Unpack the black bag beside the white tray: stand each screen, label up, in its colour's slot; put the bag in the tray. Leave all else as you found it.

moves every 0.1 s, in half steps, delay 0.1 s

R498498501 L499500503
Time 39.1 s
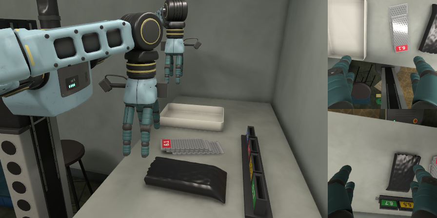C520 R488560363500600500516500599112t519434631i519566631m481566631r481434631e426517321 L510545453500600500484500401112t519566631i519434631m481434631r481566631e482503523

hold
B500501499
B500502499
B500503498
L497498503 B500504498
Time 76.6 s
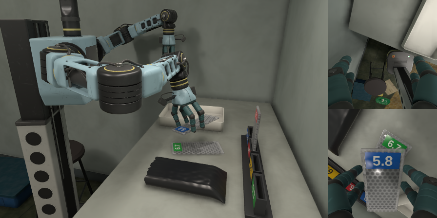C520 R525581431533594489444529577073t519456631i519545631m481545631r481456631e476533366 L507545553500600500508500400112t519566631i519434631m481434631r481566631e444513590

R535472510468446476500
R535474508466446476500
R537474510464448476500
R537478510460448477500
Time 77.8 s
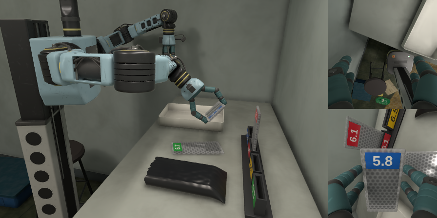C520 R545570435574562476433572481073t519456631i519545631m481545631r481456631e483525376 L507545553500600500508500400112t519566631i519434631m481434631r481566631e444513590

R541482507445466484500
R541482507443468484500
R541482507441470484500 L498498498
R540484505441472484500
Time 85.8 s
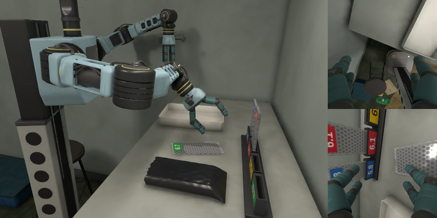C520 R541581434563575480427566518084t519450631i519550631m481550631r481450631e481535373 L507545553500600500508500400112t519566631i519434631m481434631r481566631e444513590

R461504491544548521500
R461506491542550521500
R461506491542554521500
R461508491538554523500
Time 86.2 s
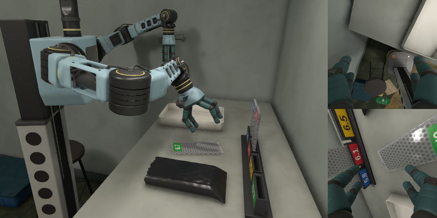C520 R535582433548586484430548553084t519450631i519550631m481550631r481450631e479537370 L507545553500600500508500400112t519566631i519434631m481434631r481566631e444513590

R461508489536556524500
R461510489532556526500
R463510490530558526500
R463512490528558526500
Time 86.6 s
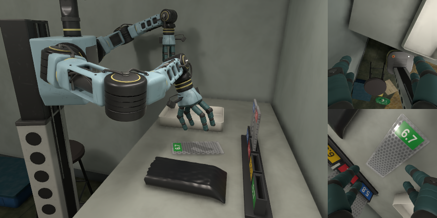C520 R528584431531595489447526581084t519450631i519550631m481550631r481450631e477539369 L507545553500600500508500400112t519566631i519434631m481434631r481566631e444513590

R463514490524560528500e494508494
R465518490522560529500e494506494
R467520490520558529500
R471524492516554525500
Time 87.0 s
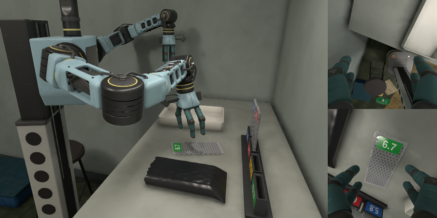C520 R522587430513599495476508597084t519450631i519550631m481550631r481450631e476540367 L507545553500600500508500400112t519566631i519434631m481434631r481566631e444513590

R474526494512546523500
R480524495507534518500
R486520495505522512500
hold
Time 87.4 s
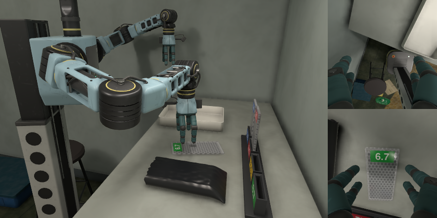C520 R519591429501600499497501600084t519450631i519550631m481550631r481450631e475542367 L507545553500600500508500400112t519566631i519434631m481434631r481566631e444513590

hold
hold
hold
R502510500t500493500i500507500m500507500r500492500
R506522500
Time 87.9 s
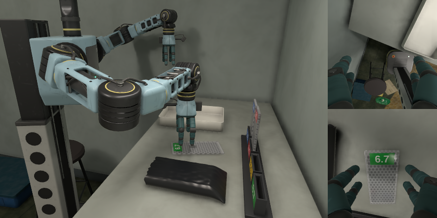C520 R518592429500600500499500600087t519448631i519552631m481552631r481448631e475543366 L507545553500600500508500400112t519566631i519434631m481434631r481566631e444513590

R510536497t500494500r500494500
R512542497
R508542497
R504536498
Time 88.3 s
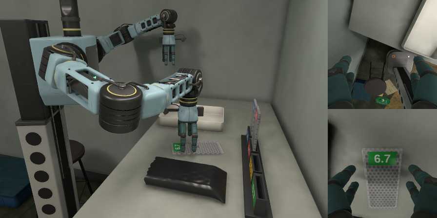C520 R520600429499600500499500600099t519442631i519557631m481557631r481443631e475545367 L507545553500600500508500400112t519566631i519434631m481434631r481566631e444513590

R500528498
R500520500
R498512500
hold
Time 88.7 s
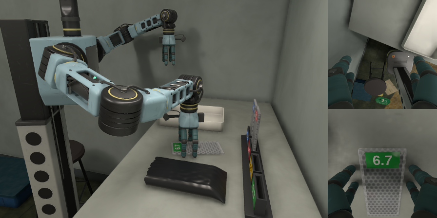C520 R521603429500600500499500600099t519442631i519557631m481557631r481443631e475546368 L507545553500600500508500400112t519566631i519434631m481434631r481566631e444513590

hold
Rt500507500i500494500m500493500r500506500
Rt500513500i500488500m500487500r500512500
Rt500513500i500488500m500487500r500512500
Rt500513500i500488500m500487500r500512500
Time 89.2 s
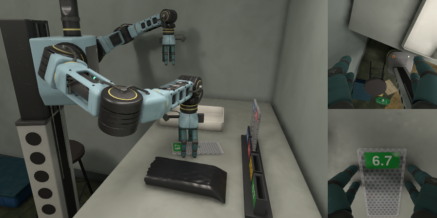C520 R521603429500600500499500600083t519452631i519551631m481550631r481450631e474546368 L507545553500600500508500400112t519566631i519434631m481434631r481566631e444513590

Rt500502500i500498500m500498500r500501500
Rt500505501i500492501m500492501r500506501
Rt500506501i500489501m500488501r500509501
hold
Rt500507500m500489501
Ri500490501
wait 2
R498498498
R498494498
R498488498
R498478498
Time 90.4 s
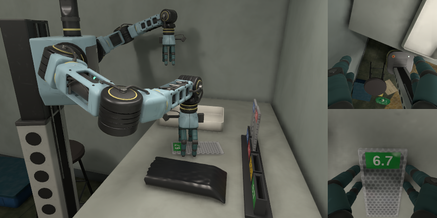C520 R521602429500600500499500600082t519452631i519550631m481549631r481451631e474546368 L507545553500600500508500400112t519566631i519434631m481434631r481566631e444513590

R498468500
R498460500
R498460500
R498466500
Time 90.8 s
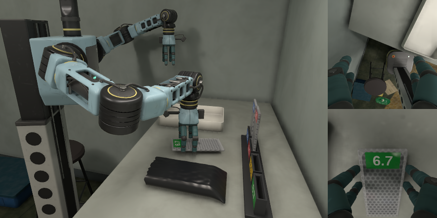C520 R521597429500600500499500600082t519452631i519550631m481549631r481451631e475545367 L507545553500600500508500400112t519566631i519434631m481434631r481566631e444513590

hold
hold
R500496498
hold
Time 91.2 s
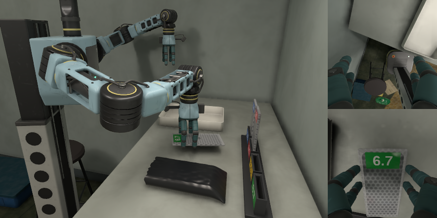C520 R521594429500600500499500600082t519452631i519550631m481549631r481451631e475544367 L507545553500600500508500400112t519566631i519434631m481434631r481566631e444513590

hold
hold
R498492498498494498500
R498486498494488496500
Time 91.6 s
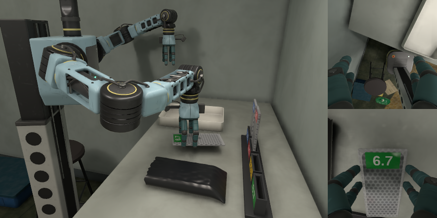C520 R521594428500600499497501600082t519452631i519550631m481549631r481451631e475544367 L507545553500600500508500400112t519566631i519434631m481434631r481566631e444513590

R500472494487476493500
R499462490481466489500
R503452482473454486500
R504446476467446484500
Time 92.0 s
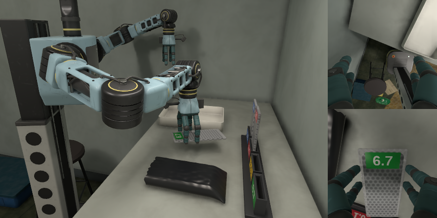C520 R521589427506599491481510598082t519452631i519550631m481549631r481451631e476541368 L507545553500600500508500400112t519566631i519434631m481434631r481566631e444513590

R508444467463442484500e508464501
R509446461461442487500e504466498
R511450457461442489500e500464494
R511454453459444489500
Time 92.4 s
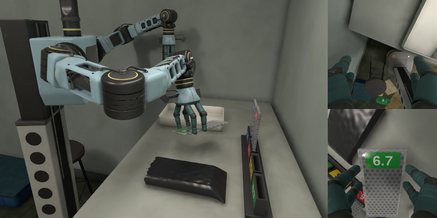C520 R524579420522593472449535579082t519452631i519550631m481549631r481451631e477535367 L507545553500600500508500400112t519566631i519434631m481434631r481566631e444513590

R513458451457444491500
R512462447455444491500
R514464447455444491500
R514466445453446493500
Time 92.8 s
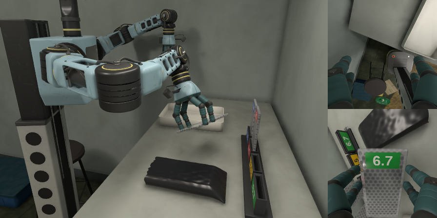C520 R526573412536585461432553552082t519452631i519550631m481549631r481451631e474531364 L507545553500600500508500400112t519566631i519434631m481434631r481566631e444513590

R516468445451448493500
R516470443452450495500
R518470443450450495500
R516472441448450496500
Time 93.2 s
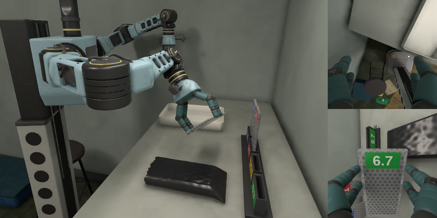C520 R530568402552571452424564514082t519452631i519550631m481549631r481451631e469529359 L507545553500600500508500400112t519566631i519434631m481434631r481566631e444513590

R518474441446452496500
R518476441446454496500
R520476441446456496500
R520478441444456496500
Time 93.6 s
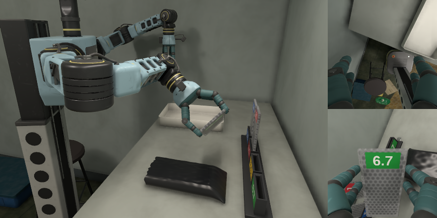C520 R534563392567554449428563473082t519452631i519550631m481549631r481451631e461528353 L507545553500600500508500400112t519566631i519434631m481434631r481566631e444513590

R520478441442458496500
R520480441441458494500
R522480440439460494500
R524484438439462494500
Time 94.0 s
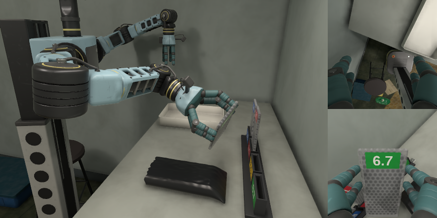C520 R538559383580536452440550437082t519452631i519550631m481549631r481451631e449530347 L507545553500600500508500400112t519566631i519434631m481434631r481566631e444513590

R526484438437464494500
R528486438437466494500
R532488440437468492500
R536490439441470492500
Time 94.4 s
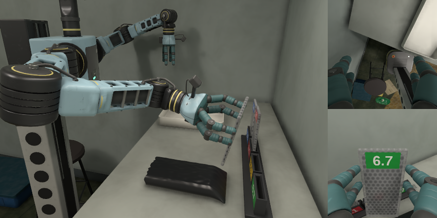C520 R544556371591514461459520411082t519452631i519550631m481549631r481451631e439531344 L507545553500600500508500400112t519566631i519434631m481434631r481566631e444513590

R540492443449474493500
R541496447458480495500
R535498458472486496500
R526498470484492497500
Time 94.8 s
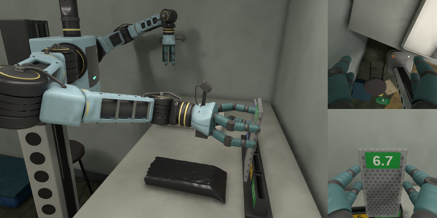C520 R551556363595504469469500405082t519452631i519550631m481549631r481451631e435531344 L507545553500600500508500400112t519566631i519434631m481434631r481566631e444513590

R515498485
hold
hold
hold
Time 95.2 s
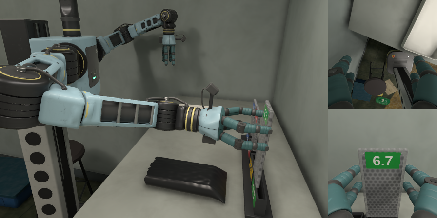C520 R552555362595503470470499405082t519452631i519550631m481549631r481451631e435531344 L507545553500600500508500400112t519566631i519434631m481434631r481566631e444513590

hold
hold
hold
R500498502
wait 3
R500504500
R504508500500500498500
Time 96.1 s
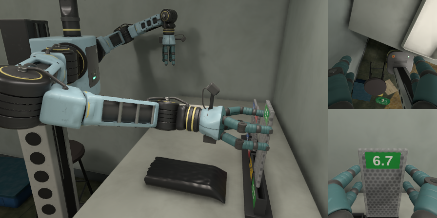C520 R553555362595503470470499405082t519452631i519550631m481549631r481451631e436531344 L507545553500600500508500400112t519566631i519434631m481434631r481566631e444513590

R508516497
R510522497500498496500
R506526498
R502528500
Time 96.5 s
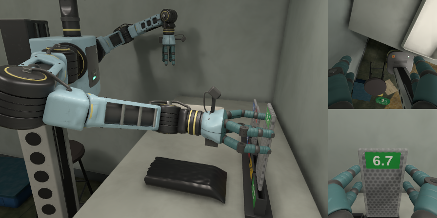C520 R554558362596501471471499404082t519452631i519550631m481549631r481451631e438532344 L507545553500600500508500400112t519566631i519434631m481434631r481566631e444513590

R500530500
R498536500
R498544502
R498550500
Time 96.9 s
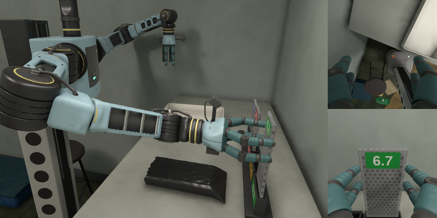C520 R555564362596501471471499404082t519452631i519550631m481549631r481451631e440533345 L507545553500600500508500400112t519566631i519434631m481434631r481566631e444513590

R498546500
R498538500
R496522500
hold
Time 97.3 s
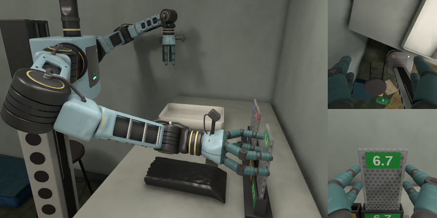C520 R555572361596501471471499404082t519452631i519550631m481549631r481451631e443534346 L507545553500600500508500400112t519566631i519434631m481434631r481566631e444513590

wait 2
Rt500505501i500492501m500492501r500506501
Rt500502500i500497500m500497500r500502500
Rt500499500i500501500m500501500r500499500
Rt500497500i500503500m500503500r500497500
Rt500495500i500505500m500505500r500495500
Rt500494500i500506500m500505500r500494500
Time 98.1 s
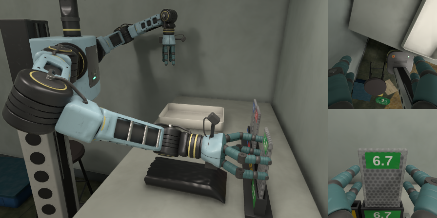C520 R555572361596501471471499404088t519449631i519553631m481552631r481448631e443534346 L507545553500600500508500400112t519566631i519434631m481434631r481566631e444513590

Rt500496500i500502500m500503500r500497500
Rt500499500m500501500
hold
hold
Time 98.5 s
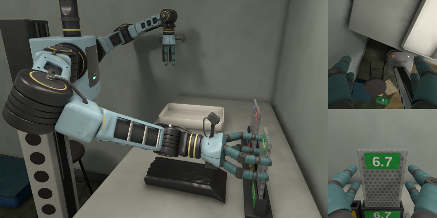C520 R555572361596501471471499404094t519445631i519555631m481555631r481445631e443534346 L507545553500600500508500400112t519566631i519434631m481434631r481566631e444513590

R498500502
hold
hold
R494498502
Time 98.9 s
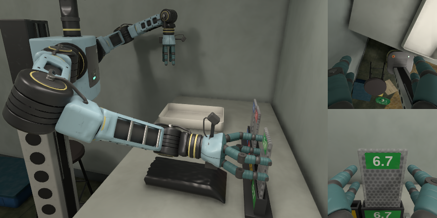C520 R555572362596501471471499404093t519445631i519555631m481555631r481445631e443534346 L507545553500600500508500400112t519566631i519434631m481434631r481566631e444513590

R488498505
R477498510504502502500
R465498514512506501500
R459498519524512502500
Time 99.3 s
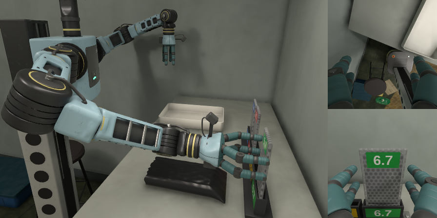C520 R552572363595502470470501405093t519445631i519555631m481555631r481445631e442534345 L507545553500600500508500400112t519566631i519434631m481434631r481566631e444513590

R457498521536518504500
R461498523548522503500
R467498520554526504500
R471496518558530504500
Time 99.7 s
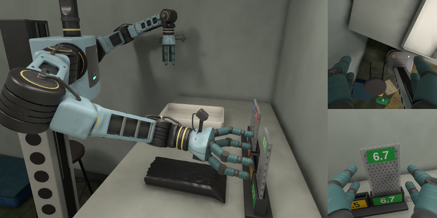C520 R545572366591513461459523412093t519445631i519555631m481555631r481445631e440533345 L507545553500600500508500400112t519566631i519434631m481434631r481566631e444513590

R473498516560532502500
R473496518560534502500
R473498518560534502500
R473498518558536500500e522490504
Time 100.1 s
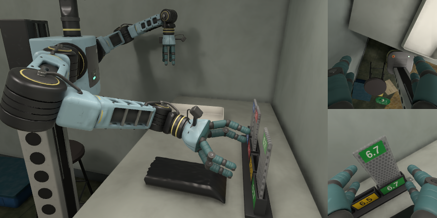C520 R541572368584527453446547431093t519445631i519555631m481555631r481445631e442533345 L507545553500600500508500400112t519566631i519434631m481434631r481566631e444513590

R475498516558538500500e522490504
R475498516556540500500e526490506
R475498516556540500500e522490504
R475496516554542500500
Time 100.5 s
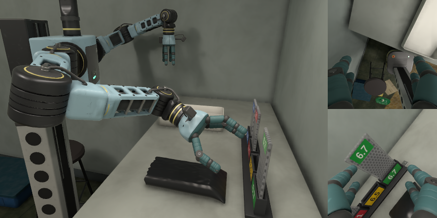C520 R537573371573544448434565463093t519445631i519555631m481555631r481445631e445531346 L507545553500600500508500400112t519566631i519434631m481434631r481566631e444513590

R475498516554542500500
R475498516552544500500
R475500514552546500500
R475498514550548501500
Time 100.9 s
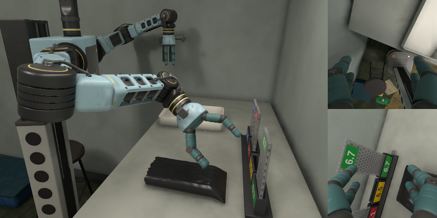C520 R532573374558562448430571507093t519445631i519555631m481555631r481445631e448529347 L507545553500600500508500400112t519566631i519434631m481434631r481566631e444513590

R475500516548548501500
R475500516548550501500
R475502514546552501500
R477502514546552501500
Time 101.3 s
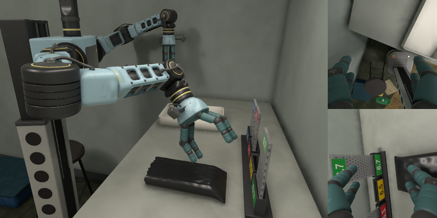C520 R529574376546575452436565541093t519445631i519555631m481555631r481445631e450529348 L507545553500600500508500400112t519566631i519434631m481434631r481566631e444513590

R477502514544552503500
R477502516542554503500
R475504514542554505500
R475504514540556505500
